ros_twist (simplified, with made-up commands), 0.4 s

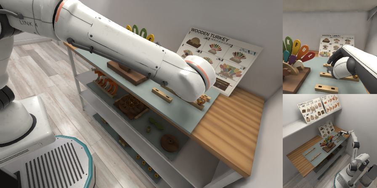R 685 -273 1005, 25 60 -76, 95 -2 30, 12, tips 23 70 172, 30 102 179, 5 103 177, -14 57 94, -30 56 85. Base. Camera 245 -550 1297, 54 54 -65, 78 -62 12

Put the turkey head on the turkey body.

twist: {linear: {x: 0.071, y: -0.161, z: 0.002}, angular: {x: -0.70, y: 0.03, z: 0.08}}
gripper: {position: 0.012}
thumb: {thumb_x: 0.000, thumb_y: 0.000, thumb_z: 0.000}
index: {index_x: 0.000, index_y: 0.000, index_z: 0.000}
middle: {middle_x: 0.000, middle_y: 0.000, middle_z: 0.000}
ring: {ring_x: 0.000, ring_y: 0.000, ring_z: 0.000}
little: {little_x: 0.000, little_y: 0.000, little_z: 0.000}
cmd_vel: {linear: {x: 0.000, y: 0.000}, angular: {z: 0.000}}
